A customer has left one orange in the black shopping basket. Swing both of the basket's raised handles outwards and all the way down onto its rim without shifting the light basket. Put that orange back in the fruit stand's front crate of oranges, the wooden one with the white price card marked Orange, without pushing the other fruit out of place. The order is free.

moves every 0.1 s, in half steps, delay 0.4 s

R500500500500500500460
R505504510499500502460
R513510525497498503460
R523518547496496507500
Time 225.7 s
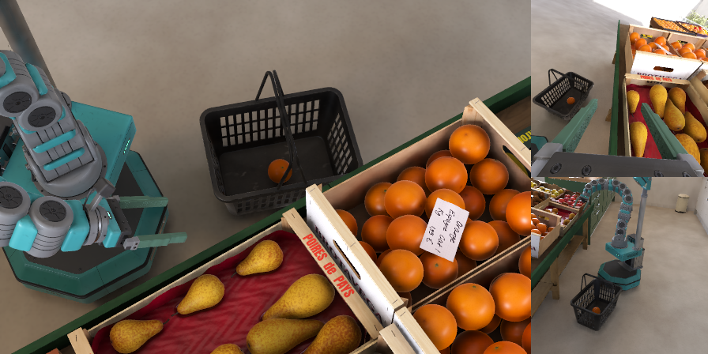C564 R472806379580553528546475415080e371762401

R534526565493496508465
R542532580490496512500
R547534596490494513500
R551538604489492515500
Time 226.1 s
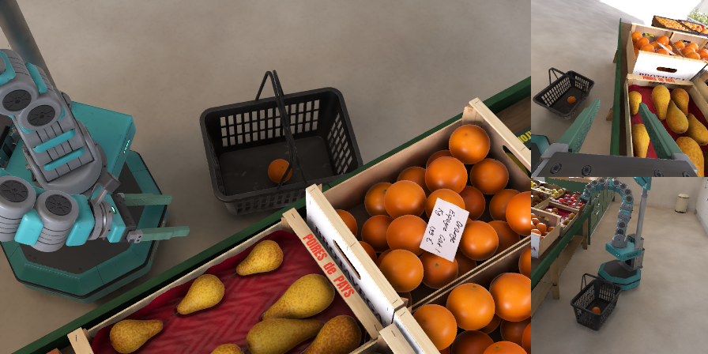C564 R474807383579555528547475415067e372761402

R551540604489492515500
R553540605490494513500
R553540606490494513500
R552538602490492513500
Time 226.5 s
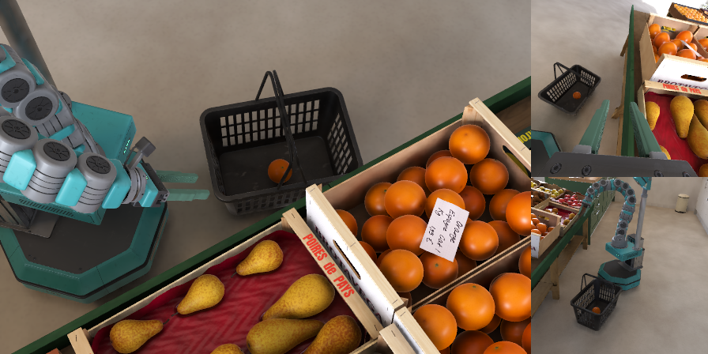C564 R484815403572564527553474419036e381757412

R551540604489492515500
R553538605489494515500e578496572
R553536605490492513500e577502576
R553538605490492513500e580508586
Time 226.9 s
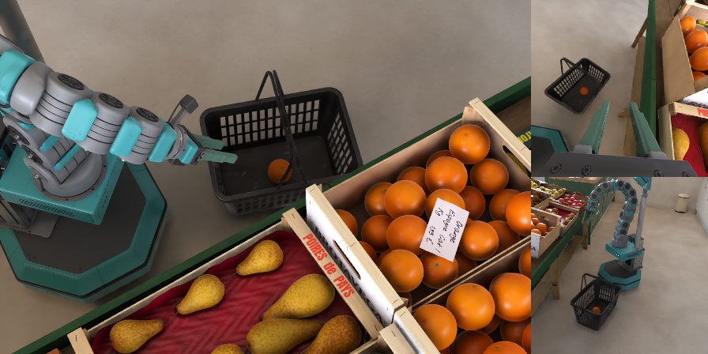C564 R496825426562575524560474425036e396752427

R553540605490492513500
R551538604490492513500
R550540603490492513500
R547542605488490513500
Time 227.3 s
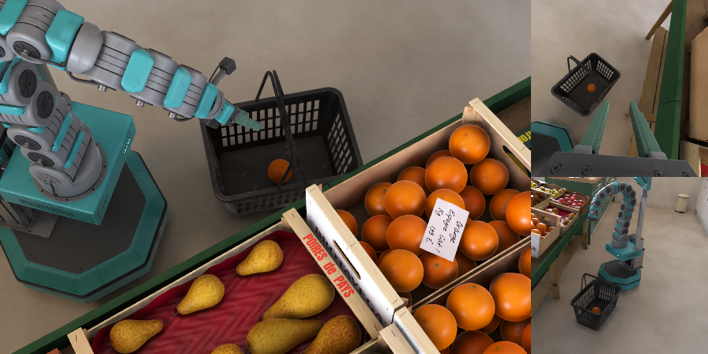C564 R507834449551584520568476430036e414751443

R541550603488488513500
R539554604486486512500
R531562602485484514500
R524568599483482514500
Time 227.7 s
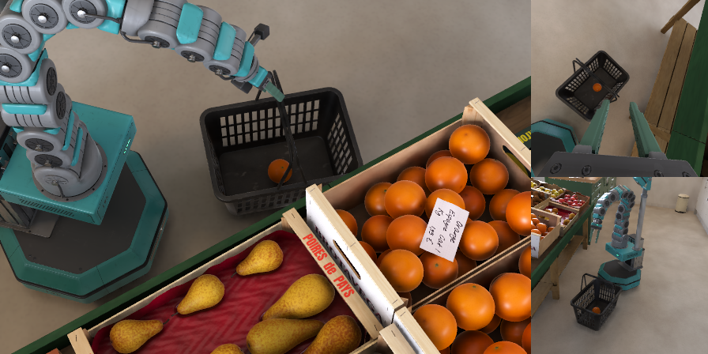C564 R519843472539591514574477437036e433755465

R516570595481480513500
R509578593479476512500
R504582589477474512500
R494586580475472513500
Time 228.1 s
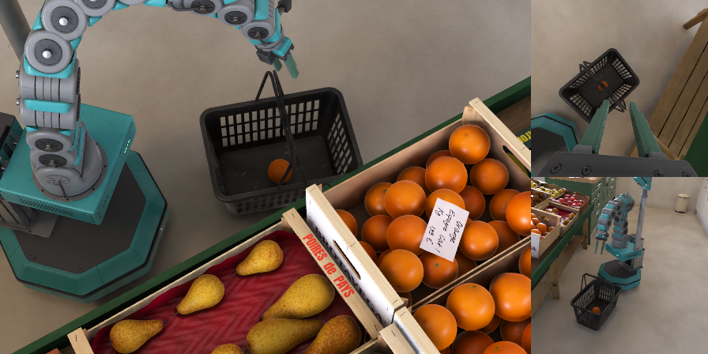C564 R527856494528596505583479448036e448766485

R489584574477472512500
R486580567478472510500
R486574558481474509500e544576535
R485572554481474509500e539570542
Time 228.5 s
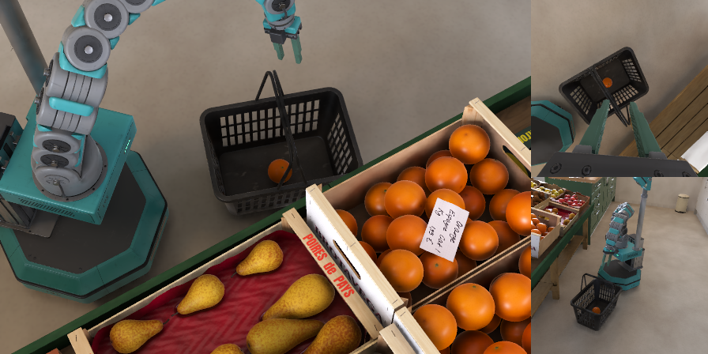C564 R529874514518598490592480468036e460783500

R485570554481474509500e536568553
R484572552481476509500e532570565
R486570552481476509500e524572570
R486566550481478507500e518576570
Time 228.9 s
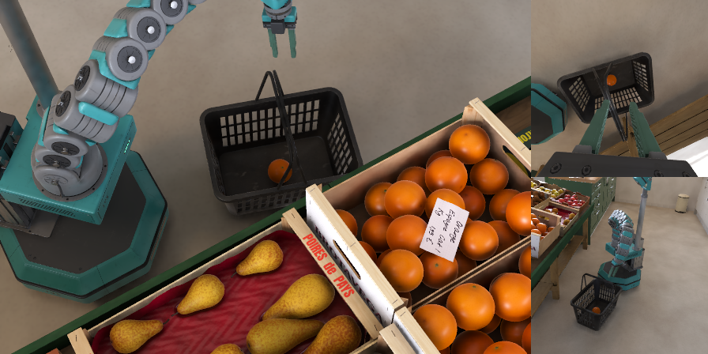C564 R526892529514596476598484491036e470800510

R489556543482480505500e507572565
R492540531488486505500e504554549
R494524519493492502500e502542526
R498506508e503524509
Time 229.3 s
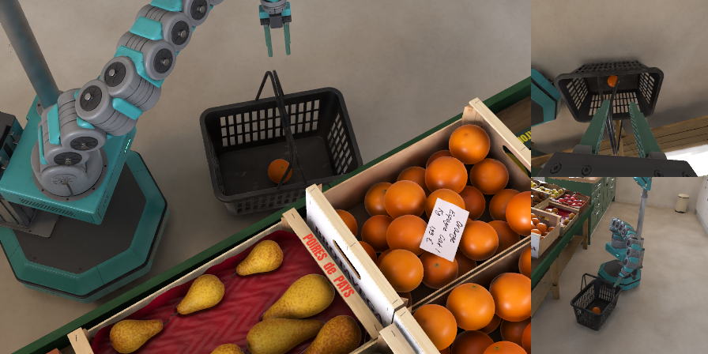C564 R523909540512592463599491512036e477816523

R498502499500498500500e503510503
hold
R498498499
hold
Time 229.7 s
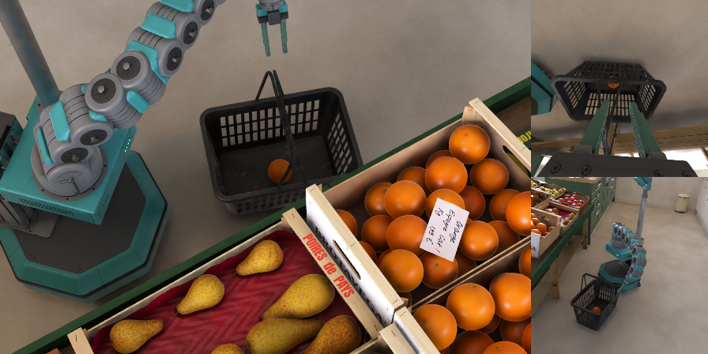C564 R521917547513589457598496521036e478828533

R498498499
hold
R498496499
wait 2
R500510485
R504522472
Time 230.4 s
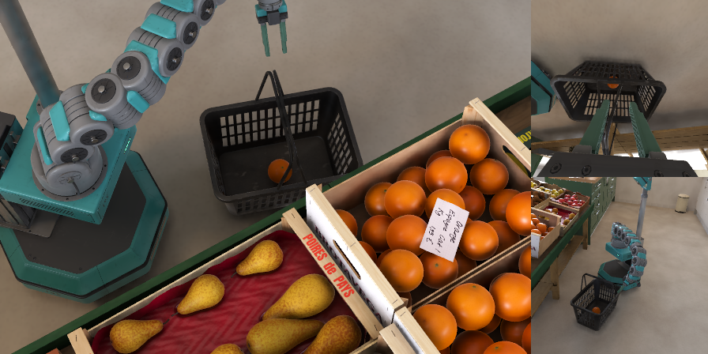C564 R521917547514589457598496522036e478828534

R505530464
R508534461500498500500
R508536454
R509534457
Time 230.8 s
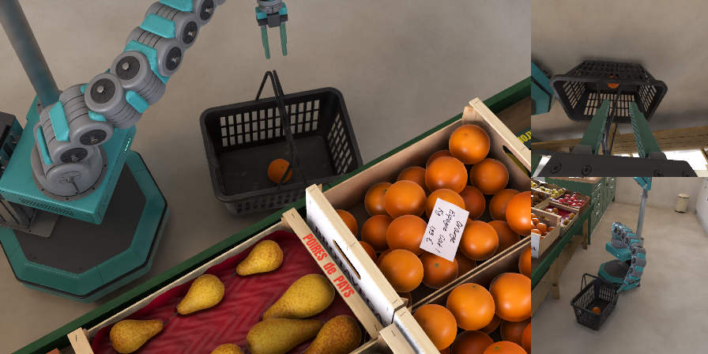C564 R521919544513589457598496522036e478828533

R507532458
R509526465
R515506473
R519486481
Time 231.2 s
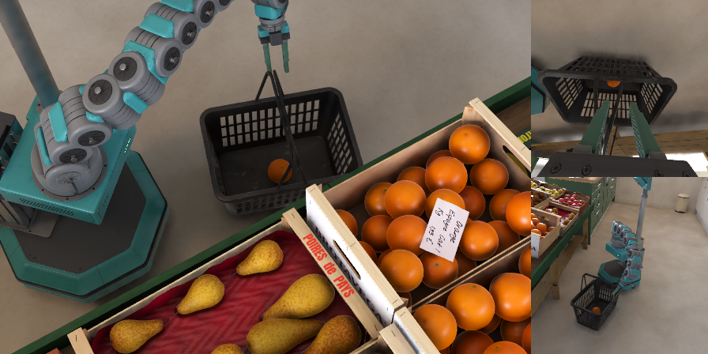C564 R523927535513589457597496522036e479829530

R525464487501498498500
R528448486
R522438476501500498500
R518438464501502496500
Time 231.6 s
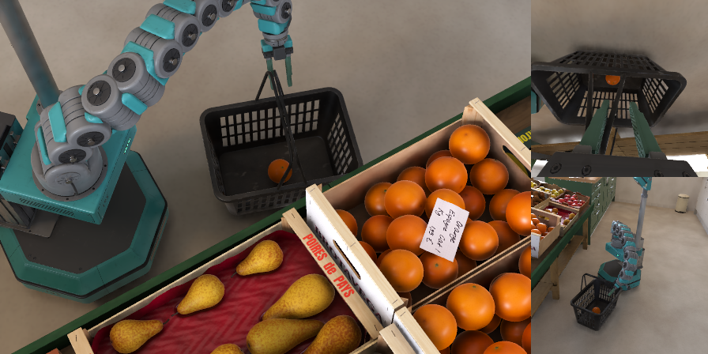C564 R527931528514589457597496523036e482829526

R517442451503500490500
R520454443504498487483
R525470432505500483500
R532486430508500480500
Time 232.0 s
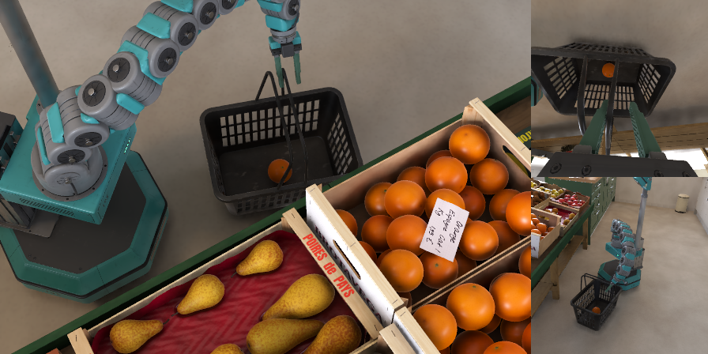C564 R532918522515589457597494523036e482820522

R532492439508500480500
R527496452507500483500
R533500475508498488482
R541504496509496490500
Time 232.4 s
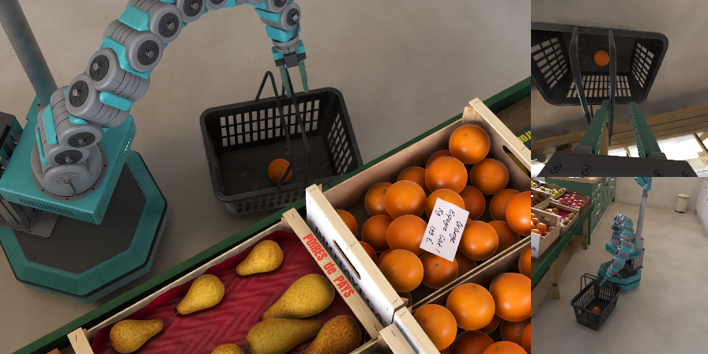C564 R537912510525589461596483523036e478811517

R546512506511498493500
R551516512513498493500
R557522513513496492500
R558530514515494492500
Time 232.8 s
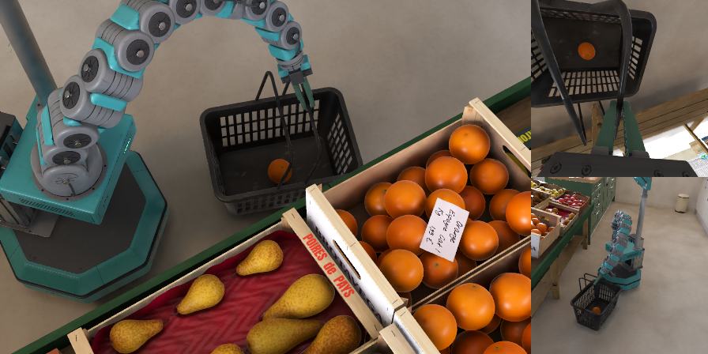C564 R544912502535588467593471522009e477808511

R558540514515492492500
R558550514517492493497
R556558515517492493506
R548564513517492493500
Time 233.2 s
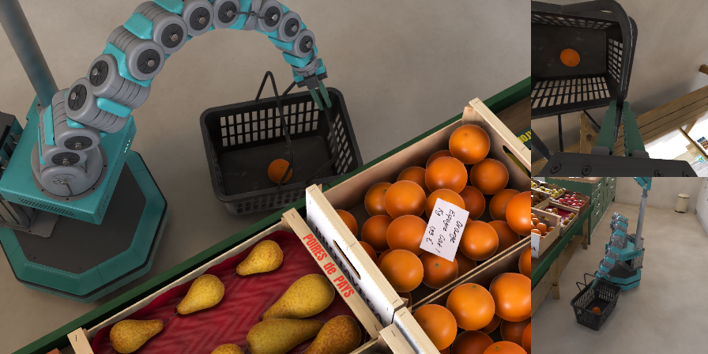C564 R557917504540588476591464521010e484813506

R540568512517492493500
R531568508517492493500
R519560506514494496500
R511548504511494497500
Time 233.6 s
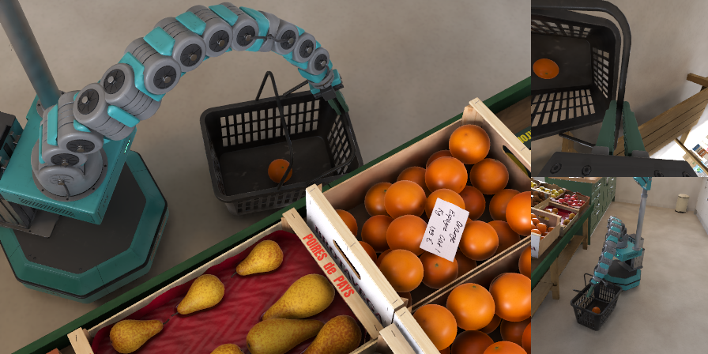C564 R570929508546588490588456521010e494823500

R508538502507496498500
R504530501505498497514
R500514500503498499500
hold
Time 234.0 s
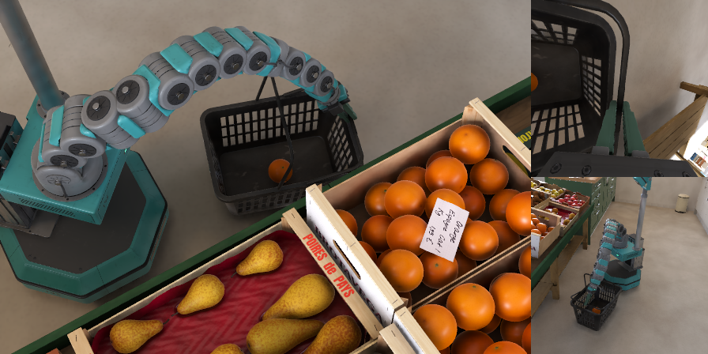C564 R576943510551586502584450520010e501836493

hold
R500498500
hold
hold
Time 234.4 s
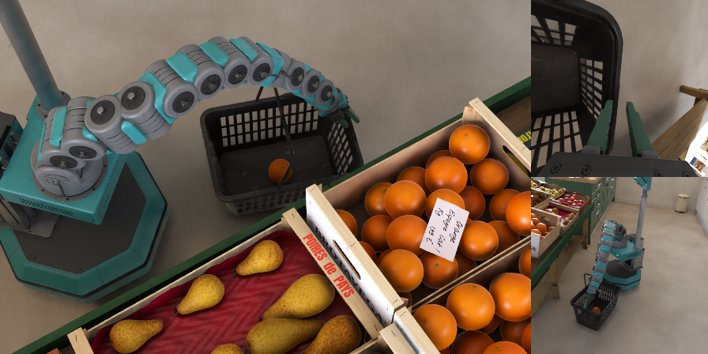C564 R577948510552585506583448520024e503842490

hold
R490482499500500500516
R478464497
R463446497497500501500
R452436500495502503500
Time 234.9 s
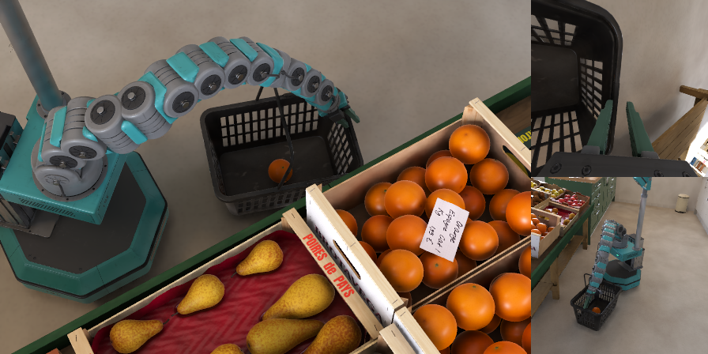C564 R577948510552585506583448520024e503842490

R439424502492504504500
R430420503490506505500
R428418503487506507500
R430416503487506507500
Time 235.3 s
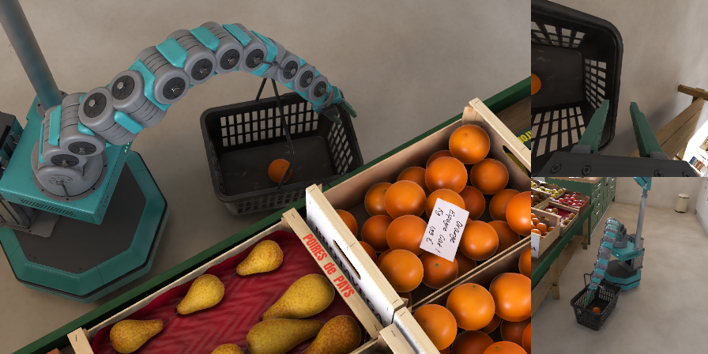C564 R571939510552586505583449520040e499834494

R426420502487506507500e437428528
R428418503487506507500e433432525
R429428501487506507500e436442524
R428440496487506507500e437450520
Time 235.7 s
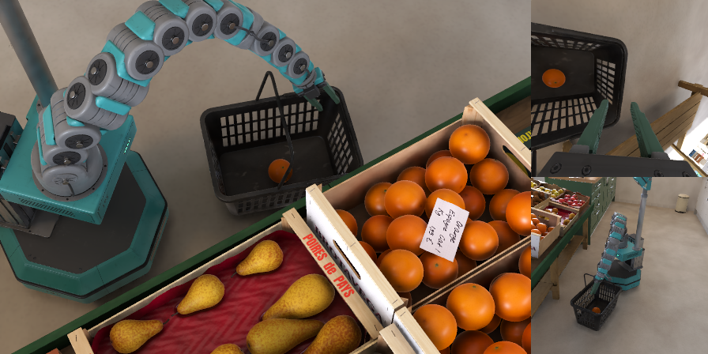C564 R556922510549587498586453521040e486815502

R421464490490504505500e440466519
R419482485492504504500e438478518
R428498484492504504500e449490516
R442510484e464502514
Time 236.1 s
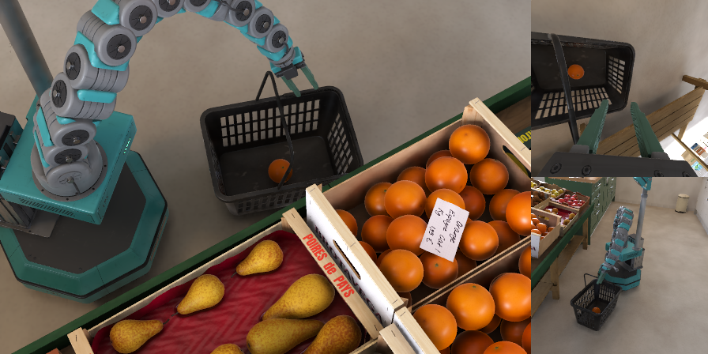C564 R540905511545588488588458521040e470799507

R467520485497502503500
R488530486
R505536489
R509530492500500500469
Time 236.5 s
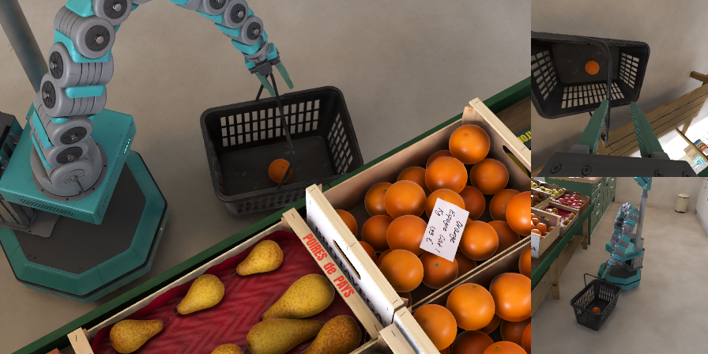C564 R524903508543589483589461521040e456794511

R494516492498500499500
R476504490497500501500
R459498489497502501500
R448498486496502501500
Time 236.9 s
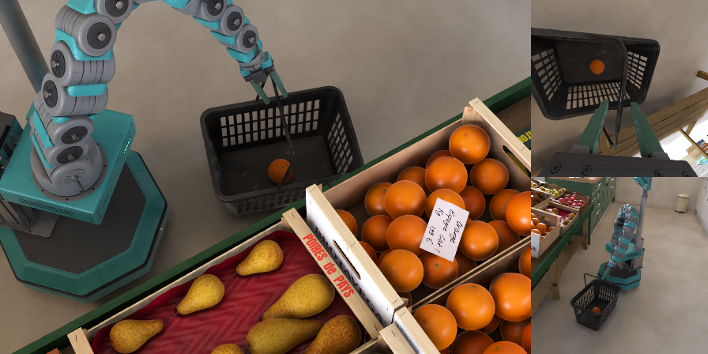C564 R522910505542589481590462521040e456798512

R444502485495502503500
R442506484495502503500
R443510487495502503500
R442514486495502503500
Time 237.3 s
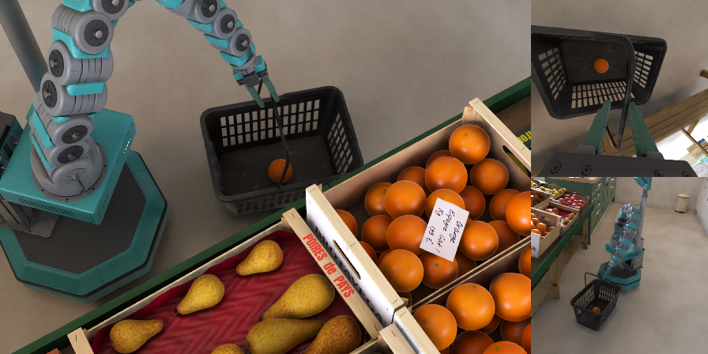C564 R516911503542589480590463521027e453799514

R436524482492502504500
R432534483492502504500
R434544484494502505500
R436550482494504505500
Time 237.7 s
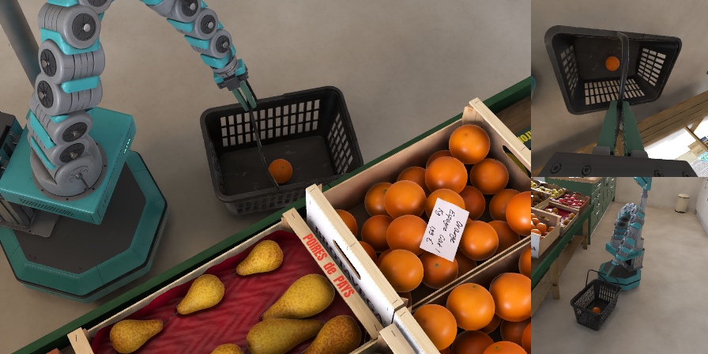C564 R503913500540588476591465522009e443799517

R442556486492504504500
R449562488492502504500
R457568489494502505500
R466568489494502505497
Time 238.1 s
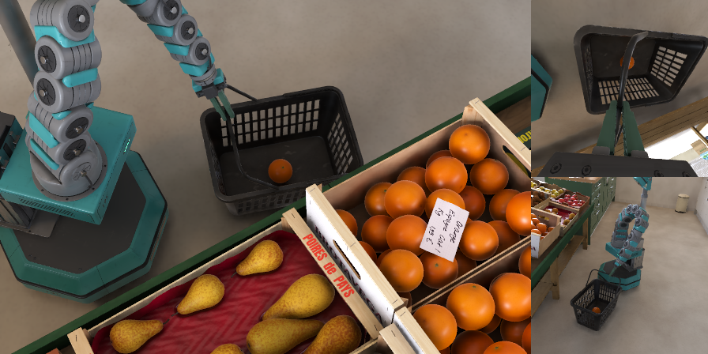C564 R486923496537588470592468522009e431809524

R473560492494502505506
R483550495497502503508
R489538496497500501506
R492528498497500501513
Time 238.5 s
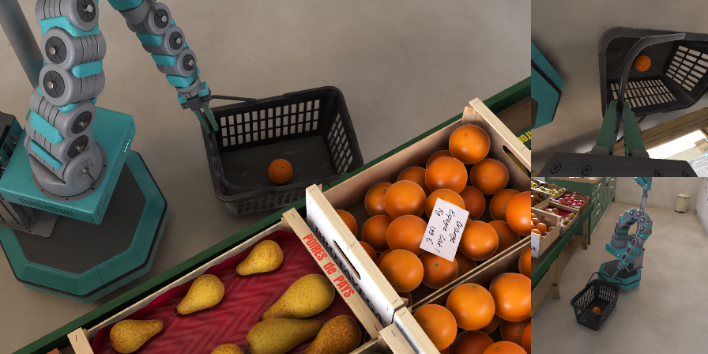C564 R478936494536587465593471522010e427820530

R496514499
hold
hold
hold
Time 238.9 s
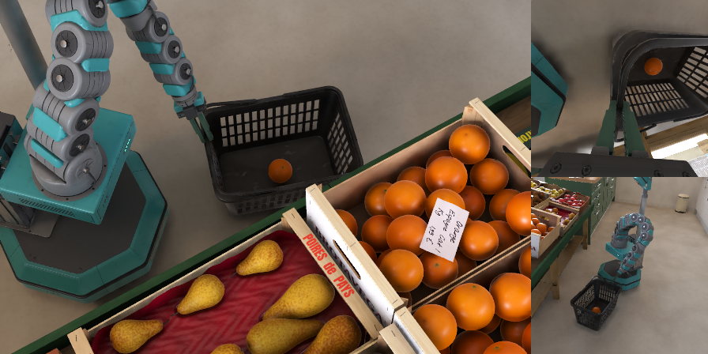C564 R474947493534586462594473523010e426832535

hold
hold
hold
hold
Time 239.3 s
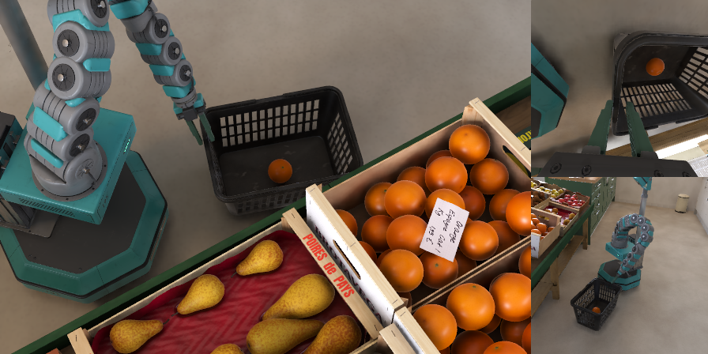C564 R474949493534586462594473522023e427834536

hold
R502500501
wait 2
R500498500
hold
R499496502
R494484506
R490472512500500500540
R498468514497496501540
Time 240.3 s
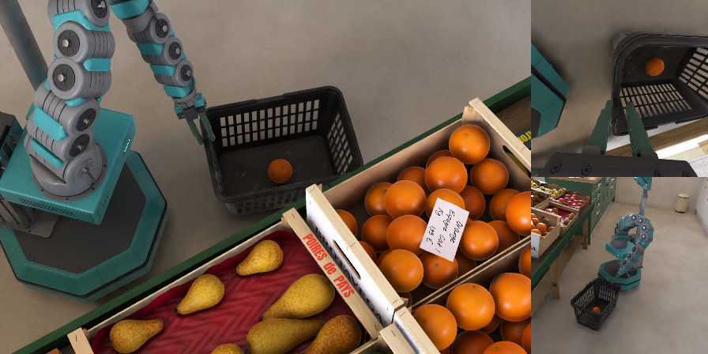C564 R474949493534586462594473522023e427834536

R511474512495490503540
R528484511492482506540
R545494510491474508540
R558496510489468509536
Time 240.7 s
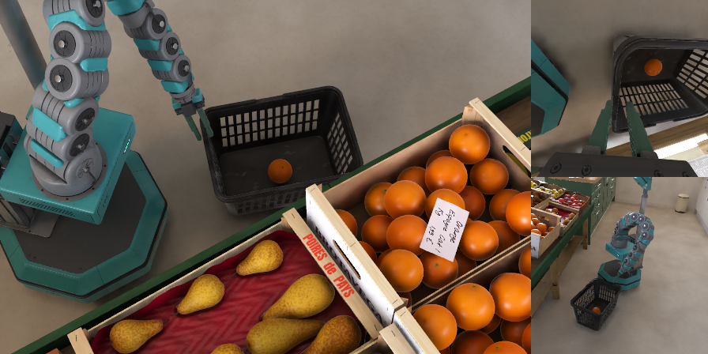C564 R473944495534586462594473523023e425831536

R564496509486462510500
R568496511486460510500
R571498514486458510500
R570508511486458510500
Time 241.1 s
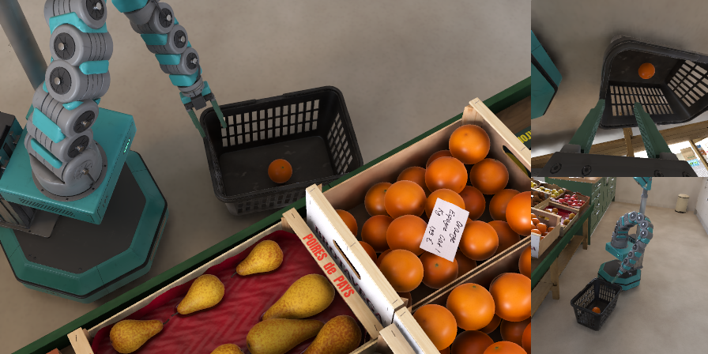C564 R481942498535586462590480539057e428827535

R568520509490460512500
R567538506493460515500
R563554501495460517500
R556576496500464519500e600546460
